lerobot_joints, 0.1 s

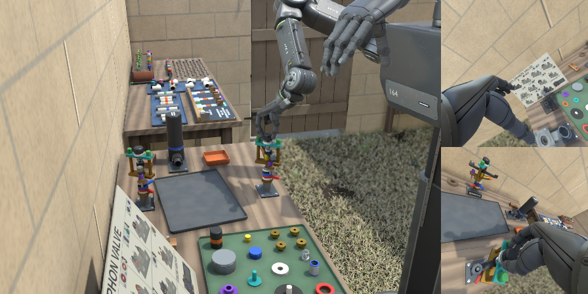R joints 123 31 -142 127 69 -76 147, 445 -211 1053, 0 1 -100, 61 -80 -1, 24, tips 12 18 105, 20 55 105, 5 55 105, -9 36 47, -18 35 43. L joints 153 52 -131 85 108 -72 24, 542 340 1389, 0 0 -100, -100 0 0, 81, tips 13 10 103, 18 -89 104, 3 -90 105, -11 -90 102, -24 -88 86. Torso joints 837. Base. Camera 904 849 1522, -26 -88 -40, -96 29 -3
{"right_j1.pos": 123.0, "right_j2.pos": 30.8, "right_j3.pos": -142.5, "right_j4.pos": 127.1, "right_j5.pos": 69.2, "right_j6.pos": -75.9, "right_j7.pos": 146.7, "right_grip.pos": 30, "right_thumb_x.pos": 12.5, "right_thumb_y.pos": 18.5, "right_thumb_z.pos": 104.8, "right_index_x.pos": 19.8, "right_index_y.pos": 55.3, "right_index_z.pos": 105.4, "right_middle_x.pos": 4.6, "right_middle_y.pos": 55.3, "right_middle_z.pos": 105.1, "right_ring_x.pos": -8.8, "right_ring_y.pos": 35.7, "right_ring_z.pos": 47.1, "right_little_x.pos": -18.2, "right_little_y.pos": 35.1, "right_little_z.pos": 42.6, "left_j1.pos": 152.6, "left_j2.pos": 52.3, "left_j3.pos": -130.8, "left_j4.pos": 84.5, "left_j5.pos": 108.0, "left_j6.pos": -72.4, "left_j7.pos": 23.8, "left_grip.pos": 100, "left_thumb_x.pos": 12.6, "left_thumb_y.pos": 10.3, "left_thumb_z.pos": 103.3, "left_index_x.pos": 17.7, "left_index_y.pos": -89.0, "left_index_z.pos": 104.3, "left_middle_x.pos": 3.3, "left_middle_y.pos": -89.5, "left_middle_z.pos": 105.3, "left_ring_x.pos": -10.5, "left_ring_y.pos": -90.1, "left_ring_z.pos": 102.1, "left_little_x.pos": -23.6, "left_little_y.pos": -87.9, "left_little_z.pos": 85.7, "t1.pos": 836.8, "forward.pos": 0.0, "left.pos": 0.0, "turn_left.pos": 0.0}

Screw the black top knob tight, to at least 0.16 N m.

{"right_j1.pos": 126.1, "right_j2.pos": 41.6, "right_j3.pos": -147.1, "right_j4.pos": 134.1, "right_j5.pos": 49.0, "right_j6.pos": -64.6, "right_j7.pos": 123.6, "right_grip.pos": 34, "right_thumb_x.pos": 13.5, "right_thumb_y.pos": 17.5, "right_thumb_z.pos": 104.8, "right_index_x.pos": 19.8, "right_index_y.pos": 58.3, "right_index_z.pos": 105.4, "right_middle_x.pos": 4.6, "right_middle_y.pos": 58.3, "right_middle_z.pos": 105.1, "right_ring_x.pos": -9.0, "right_ring_y.pos": 35.9, "right_ring_z.pos": 47.1, "right_little_x.pos": -17.9, "right_little_y.pos": 35.1, "right_little_z.pos": 42.5, "left_j1.pos": 152.8, "left_j2.pos": 52.3, "left_j3.pos": -130.8, "left_j4.pos": 84.6, "left_j5.pos": 108.0, "left_j6.pos": -72.6, "left_j7.pos": 23.9, "left_grip.pos": 100, "left_thumb_x.pos": 12.6, "left_thumb_y.pos": 10.3, "left_thumb_z.pos": 103.3, "left_index_x.pos": 17.7, "left_index_y.pos": -89.0, "left_index_z.pos": 104.3, "left_middle_x.pos": 3.3, "left_middle_y.pos": -89.5, "left_middle_z.pos": 105.3, "left_ring_x.pos": -10.5, "left_ring_y.pos": -90.1, "left_ring_z.pos": 102.1, "left_little_x.pos": -23.6, "left_little_y.pos": -87.9, "left_little_z.pos": 85.7, "t1.pos": 835.6, "forward.pos": -0.1, "left.pos": 0.0, "turn_left.pos": 0.0}
